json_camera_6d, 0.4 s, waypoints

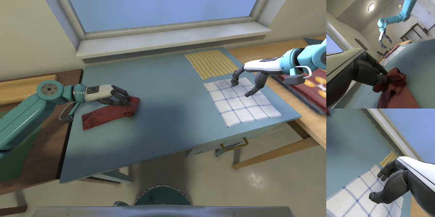R 294 -76 431, 0 59 81, -42 -74 53, 46, tips 15 17 124, 21 77 125, 4 78 125. L -150 -22 463, 61 35 71, -77 49 41, 0, tips 14 -40 125, 22 -54 126, 2 -52 127. Base. Head 0 54. Camera 1209, 0 -58 -81
{"right": {"position": [0.294, -0.076, 0.431], "rotation": [-0.907, 0.343, -0.243, -0.420, -0.735, 0.532], "gripper": 0.046, "thumb": [0.015, 0.017, 0.124], "index": [0.021, 0.077, 0.125], "middle": [0.004, 0.078, 0.125]}, "left": {"position": [-0.150, -0.022, 0.463], "rotation": [0.209, 0.797, -0.567, -0.766, 0.494, 0.412], "gripper": 0.000, "thumb": [0.014, -0.040, 0.125], "index": [0.022, -0.054, 0.126], "middle": [0.002, -0.052, 0.127]}, "base": [0.000, 0.000, 0.000], "head": [-0.001, 0.949]}

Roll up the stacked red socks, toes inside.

{"right": {"position": [0.294, -0.076, 0.430], "rotation": [-0.907, 0.345, -0.242, -0.422, -0.734, 0.533], "gripper": 0.046, "thumb": [0.015, 0.016, 0.124], "index": [0.021, 0.077, 0.125], "middle": [0.004, 0.078, 0.125]}, "left": {"position": [-0.172, -0.004, 0.475], "rotation": [0.368, 0.754, -0.544, -0.637, 0.630, 0.443], "gripper": 0.000, "thumb": [0.019, -0.074, 0.109], "index": [0.019, -0.030, 0.115], "middle": [0.005, -0.038, 0.120]}, "base": [0.000, 0.000, -0.001], "head": [0.001, 0.948]}
